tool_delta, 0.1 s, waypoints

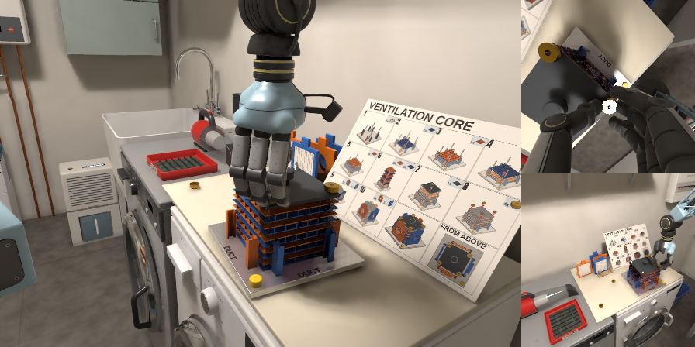R 22 226 516, 1 100 0, -40 1 -92, 21, tips 0 -21 176, 30 12 176, 0 23 179, -30 13 176. Base. Camera 402, 1 36 93, 100 -3 0

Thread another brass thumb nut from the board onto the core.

R501500500500499559486t500508497i500500500m500486496r500500500 B500500500
